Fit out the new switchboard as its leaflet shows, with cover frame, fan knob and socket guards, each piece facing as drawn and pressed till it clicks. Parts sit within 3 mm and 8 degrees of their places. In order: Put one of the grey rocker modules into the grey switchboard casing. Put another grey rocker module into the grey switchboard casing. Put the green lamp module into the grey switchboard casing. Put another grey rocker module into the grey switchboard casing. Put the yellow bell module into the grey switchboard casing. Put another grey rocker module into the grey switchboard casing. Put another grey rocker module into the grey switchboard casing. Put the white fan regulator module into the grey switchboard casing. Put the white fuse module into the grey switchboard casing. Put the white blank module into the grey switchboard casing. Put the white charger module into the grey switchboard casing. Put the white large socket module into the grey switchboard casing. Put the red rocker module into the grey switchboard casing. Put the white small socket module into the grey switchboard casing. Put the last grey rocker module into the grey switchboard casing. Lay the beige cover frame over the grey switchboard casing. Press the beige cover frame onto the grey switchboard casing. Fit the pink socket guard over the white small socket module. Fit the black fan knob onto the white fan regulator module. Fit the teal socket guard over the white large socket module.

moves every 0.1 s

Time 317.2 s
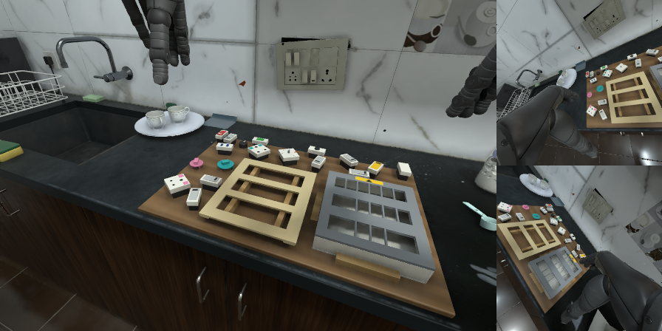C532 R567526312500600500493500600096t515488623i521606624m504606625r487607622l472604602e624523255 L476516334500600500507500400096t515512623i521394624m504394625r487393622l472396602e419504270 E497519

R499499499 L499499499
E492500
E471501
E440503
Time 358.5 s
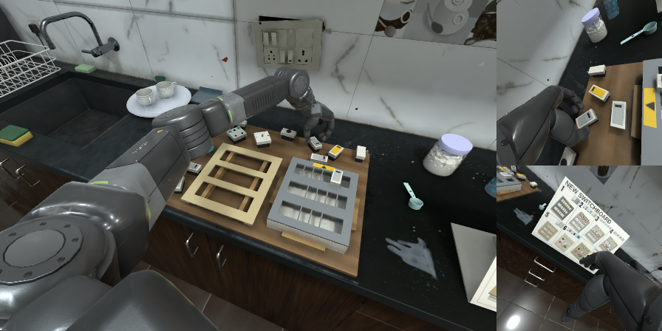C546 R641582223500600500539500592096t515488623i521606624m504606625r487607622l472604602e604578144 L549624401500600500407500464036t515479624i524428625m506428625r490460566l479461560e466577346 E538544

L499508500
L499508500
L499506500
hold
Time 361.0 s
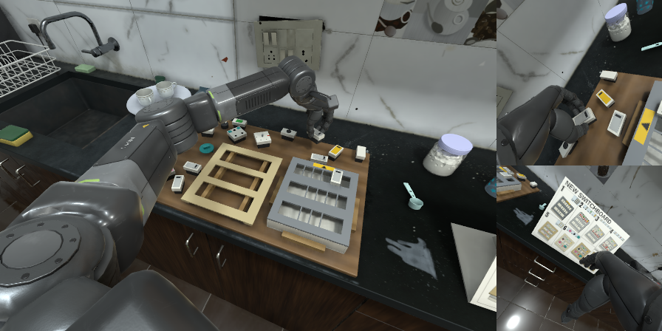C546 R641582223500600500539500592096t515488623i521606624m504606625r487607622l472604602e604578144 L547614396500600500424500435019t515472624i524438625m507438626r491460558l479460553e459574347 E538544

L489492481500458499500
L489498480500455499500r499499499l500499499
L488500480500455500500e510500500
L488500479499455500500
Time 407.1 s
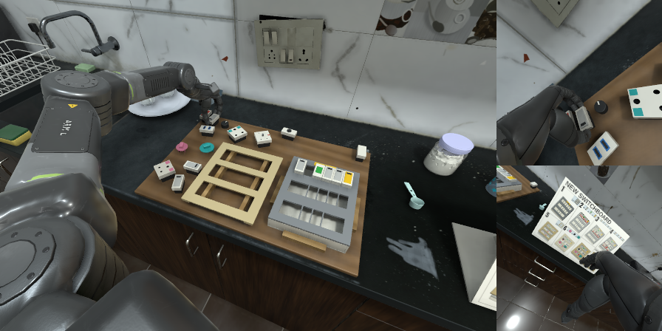C546 R641582223500600500539500592096t515488623i521606624m504606625r487607622l472604602e604578144 L464626433500600500457500410044t515484624i524425625m506425625r490460565l479461559e426558342 E538544

L501496500t502477495r500500497l501499497
L501489500t502477495i499512498m500512497r500500497
L503479497500504500500i498513498m499512497r500500497l500500498
L508468492500510500500r500500497l500500498
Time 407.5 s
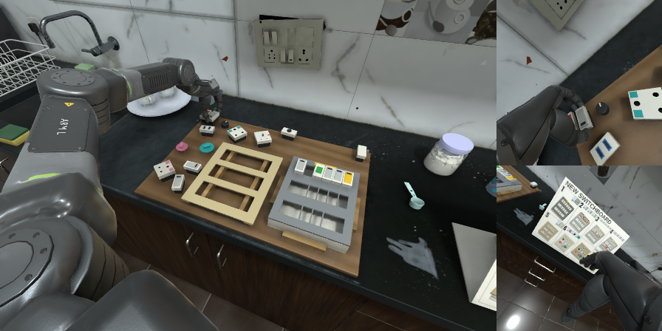C546 R641582223500600500539500592096t515488623i521606624m504606625r487607622l472604602e604578144 L464622433500600500455500410043t515483624i524425625m507425625r490460561l479460556e425557341 E538544

L516465485500518500500
L523466478500527500500r500499497l500499498
L530476472499536500500e500496499
L535487467499542500500t502476495l500499498e507498503
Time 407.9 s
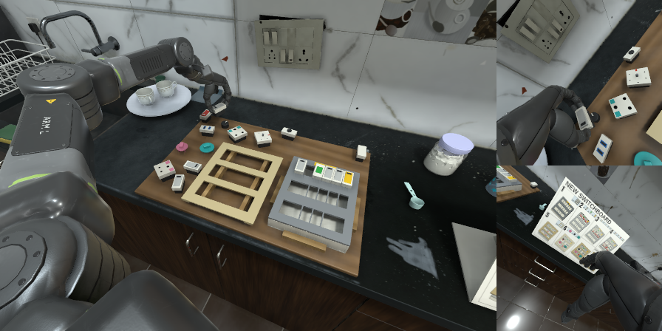C546 R641582223500600500539500592096t515488623i521606624m504606625r487607622l472604602e604578144 L473610425500600500427500432043t515483624i523425626m506425625r491460558l479459553e422554340 E538544

L539495464499546500500r499499498l500499498
L540499463499548500500
L540500463499548500500
L540500463499547500500r500498499
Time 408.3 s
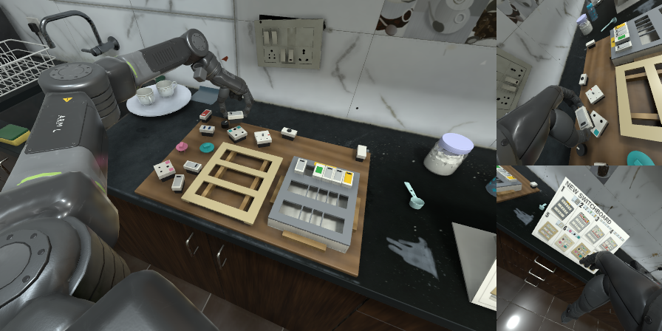C546 R641581223500600500539500592096t515488623i521606624m504606625r487607622l472604602e604578144 L489608410499600500400499491043t515483624i523425626m506425625r490459556l478458551e430555343 E538544

L540500463499547500500e539501511
L540501462499548500500e544501511
L540500462499547500500e547501509
L540501462499548500500e553502507
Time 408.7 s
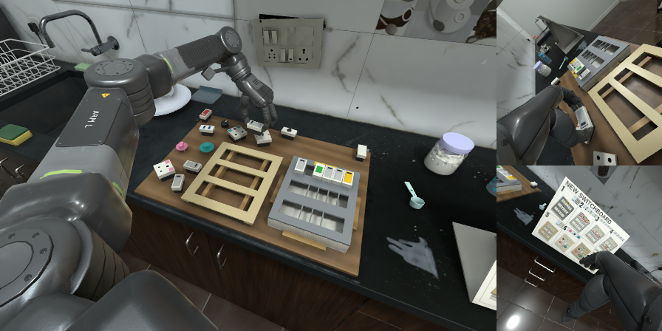C546 R640581222500600500539500592096t515488623i521606624m504606625r487607622l472604602e604578144 L505608395500600501416499555043t515483624i523425626m506425625r490457556l478458551e446556348 E538544

L539500463499547500500e554500503
L539500462499547500500e557500501
L538500463499546501500e557499496
L538499463499546501500
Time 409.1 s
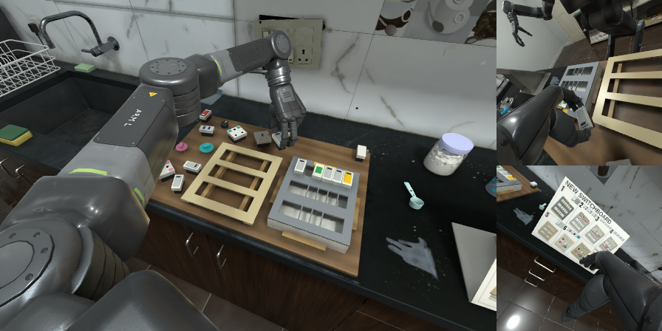C546 R640582223500600500539500592096t515488623i521606624m504606625r487607622l472604602e604578144 L521609381500600500468500595043t515483624i523425626m506425625r490457556l478458551e467556349 E538544

L536500464500545500500
L532500468500540500500
L526502474500533500500
L518506482499523500500
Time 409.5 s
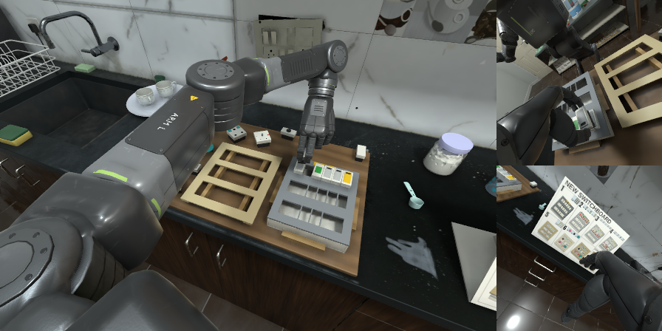C546 R640582223500600500539500592096t515488623i521606624m504606625r487607622l472604602e604578144 L535609368500600500525500597043t515483624i523425626m506425625r490457556l478458551e486556345 E538544

L510508490499514500500
L504508495
L500505499
L498502500500500500500
